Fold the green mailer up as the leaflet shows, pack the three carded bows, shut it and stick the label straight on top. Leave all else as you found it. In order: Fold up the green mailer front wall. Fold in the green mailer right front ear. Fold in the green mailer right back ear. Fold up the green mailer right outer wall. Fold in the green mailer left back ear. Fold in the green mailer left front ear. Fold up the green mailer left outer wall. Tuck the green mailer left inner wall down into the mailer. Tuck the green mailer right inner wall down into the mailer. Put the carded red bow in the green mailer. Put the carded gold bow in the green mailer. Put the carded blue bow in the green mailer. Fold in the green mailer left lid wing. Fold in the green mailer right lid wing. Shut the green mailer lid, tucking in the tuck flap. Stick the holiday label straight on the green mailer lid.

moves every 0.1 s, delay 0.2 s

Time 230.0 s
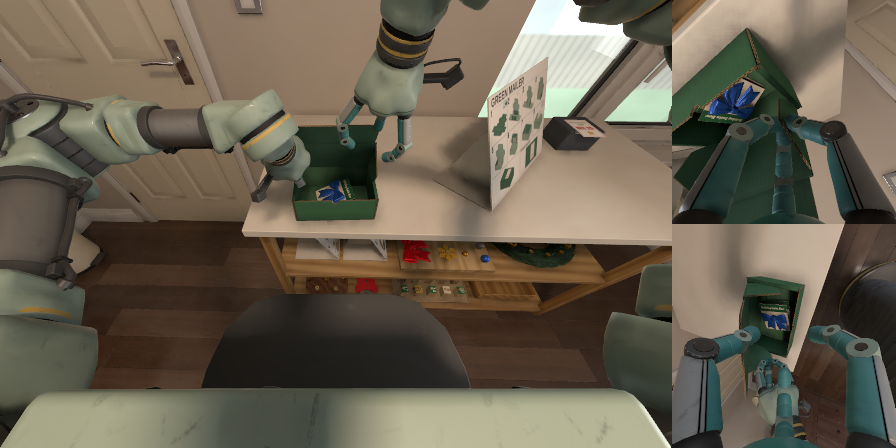C552 R513557344494596528471526408062t500461647i534519647m466520647e586509311 L473588359500580560400498502000t500510646i505496645m494497646e403543317 E500552

R470470543496484493500
R466478560
R468493565
R472511562
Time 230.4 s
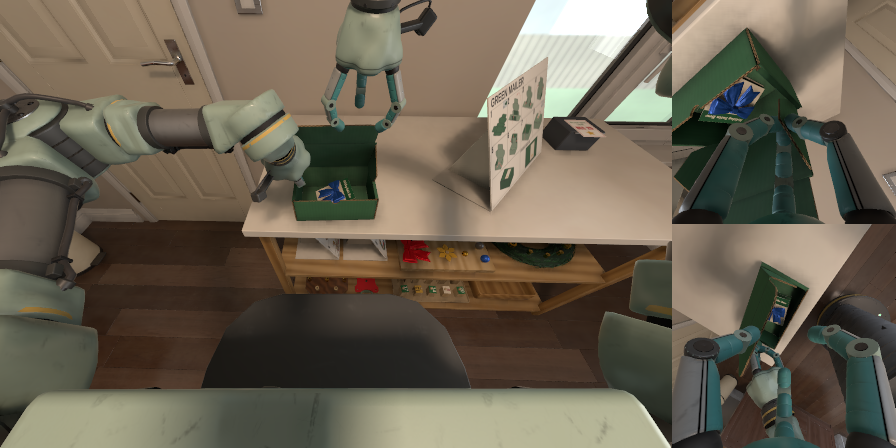C552 R506548351499598520499520402062t500461647i534519647m466520647e573501310 L473588359500580560400498502000t500510646i505496645m494497646e403543317 E500552

R480525545
R489532520
R496528501
hold
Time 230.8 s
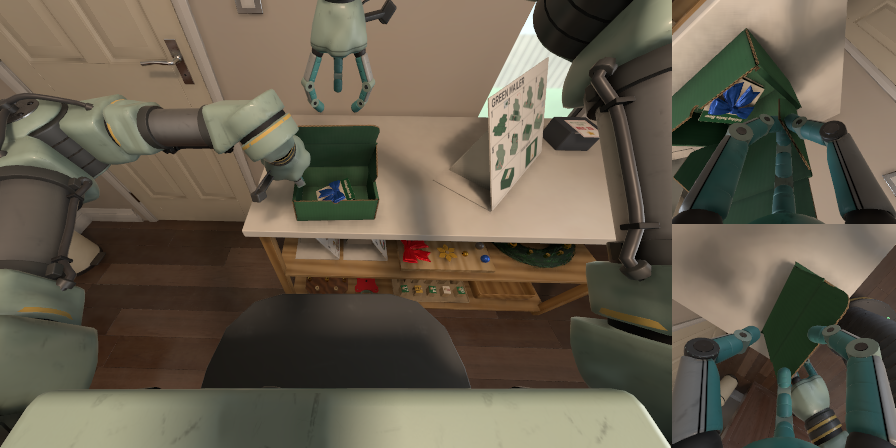C552 R497551369500598520501520402062t500461647i534519647m466520647e554504315 L473588359500580560400498502000t500510646i505496645m494496646e404543317 E500552

R501507494501500500500
R501501497
hold
hold
